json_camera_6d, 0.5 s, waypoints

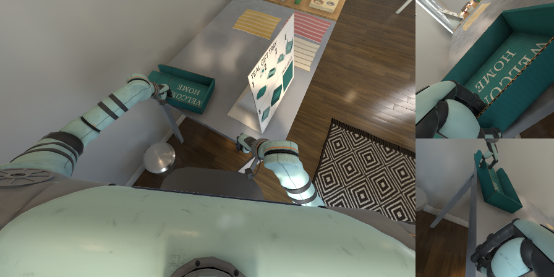R 128 40 539, 1 40 92, -45 -82 36, 0, tips 11 39 100, 20 40 104, 3 41 105. L -197 -194 690, 1 39 92, -36 86 -36, 11, tips 13 -25 104, 17 -50 105, 3 -49 106. Base. Head 6 63. Camera 1400, -1 -39 -92
{"right": {"position": [0.128, 0.040, 0.539], "rotation": [-0.893, 0.419, -0.168, -0.451, -0.817, 0.359], "gripper": 0.000, "thumb": [0.011, 0.039, 0.100], "index": [0.020, 0.040, 0.104], "middle": [0.003, 0.041, 0.105]}, "left": {"position": [-0.197, -0.194, 0.690], "rotation": [0.935, 0.325, -0.145, -0.356, 0.864, -0.357], "gripper": 0.011, "thumb": [0.013, -0.025, 0.104], "index": [0.017, -0.050, 0.105], "middle": [0.003, -0.049, 0.106]}, "base": [0.000, 0.000, 0.000], "head": [0.099, 1.100]}

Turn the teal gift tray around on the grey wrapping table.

{"right": {"position": [0.128, 0.040, 0.539], "rotation": [-0.890, 0.423, -0.173, -0.457, -0.816, 0.354], "gripper": 0.000, "thumb": [0.007, 0.037, 0.101], "index": [0.020, 0.039, 0.104], "middle": [0.003, 0.041, 0.105]}, "left": {"position": [-0.196, -0.194, 0.690], "rotation": [0.935, 0.323, -0.144, -0.354, 0.864, -0.357], "gripper": 0.000, "thumb": [0.012, -0.033, 0.104], "index": [0.017, -0.041, 0.105], "middle": [0.003, -0.042, 0.106]}, "base": [0.000, 0.000, -0.001], "head": [0.099, 1.099]}
